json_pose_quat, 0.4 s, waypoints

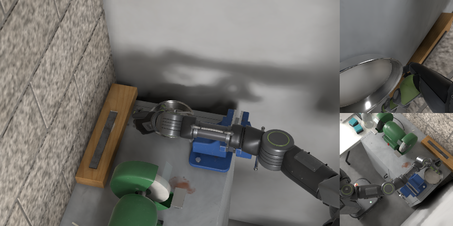R 681 -441 941, 19 -89 -42, 77 40 -50, 61, tips 16 -2 113, 19 100 109, 6 50 70, -12 46 64, -26 44 58. Camera 305 593 2421, 17 -57 -80, -97 -24 -3
{"arm": {"position": [0.681, -0.441, 0.941], "rotation": [0.306, 0.321, 0.778, -0.445], "gripper": 0.061, "thumb": [0.016, -0.002, 0.113], "index": [0.019, 0.100, 0.109], "middle": [0.006, 0.050, 0.070], "ring": [-0.012, 0.046, 0.064], "little": [-0.026, 0.044, 0.058]}}

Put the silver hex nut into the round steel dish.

{"arm": {"position": [0.674, -0.399, 0.939], "rotation": [0.328, 0.270, 0.798, -0.427], "gripper": 0.064, "index": [0.022, 0.107, 0.107], "little": [-0.026, 0.044, 0.059]}}
